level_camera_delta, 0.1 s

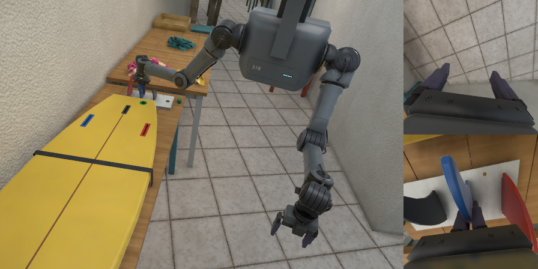R -282 831 1451, 0 100 0, -100 -1 9, 12. L 390 734 440, 0 100 0, 94 0 -34, 94. Base. Camera 855, 8 61 79, 99 -13 0

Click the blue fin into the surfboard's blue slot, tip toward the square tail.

R499499501500500500488 L500500500
